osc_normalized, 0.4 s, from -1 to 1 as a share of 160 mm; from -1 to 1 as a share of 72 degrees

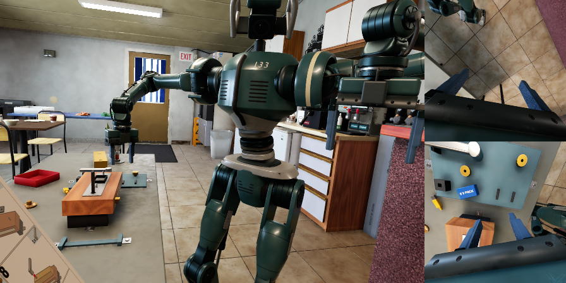R 300 -397 112, 0 1 -100, -96 26 0, 58. L 327 392 302, 0 0 -100, 0 100 0, 110. Base. Camera 843 443 373, -78 -60 -17, -61 79 7

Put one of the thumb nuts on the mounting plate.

[-0.462, -0.304, -0.115, -0.004, 0.000, 0.173, -0.06, 0.000, 0.000, 0.000, 0.000, 0.000, 0.000, -1.00, 0.000, 0.000, 0.000]
